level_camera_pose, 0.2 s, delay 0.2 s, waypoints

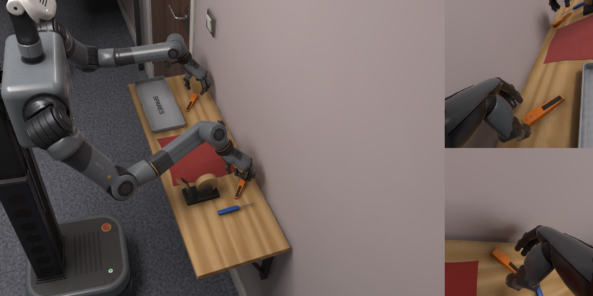R 158 1317 1064, -1 100 0, 96 1 -28, 48, tips 17 12 124, 26 76 125, 6 76 124, -13 40 66. L -15 1339 1541, 0 100 0, -95 0 31, 46, tips 17 -15 124, 26 -77 125, 6 -77 125, -13 -40 67. Base. Camera 2254, 6 74 67, 100 -7 0
R539829516499600500596501472048t500500500i500500500m500500500r500500500 L496835635500600500405500531046t500500500i500500500m500500500r500500500 B500500500

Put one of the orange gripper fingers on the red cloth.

R541836521499600500594501466044t500505500 L496836635500600500405500531044t500497499
